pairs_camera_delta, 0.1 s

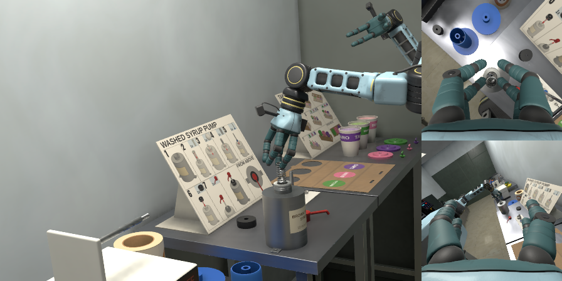R 533 -375 1863, -60 30 -75, -65 37 67, 112, tips 19 -66 131, 19 66 131, -19 66 131, -19 -66 131. L 162 51 1399, -30 94 13, -18 -20 96, 17, tips 19 17 131, 19 -16 131, -19 -17 131, -19 18 131. Base. Camera 1389, -9 -97 -21

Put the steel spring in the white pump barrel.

R: position x=+0 y=+0 z=+0 rotation rx=+0.0 ry=+0.0 rz=+0.1 | L: position x=+0 y=+10 z=+2 grip=+1 thumb thumb_x=+0 thumb_y=-1 thumb_z=-1 index index_x=+0 index_y=+0 index_z=+0 middle middle_x=+0 middle_y=+9 middle_z=-3 ring ring_x=+0 ring_y=-10 ring_z=-3
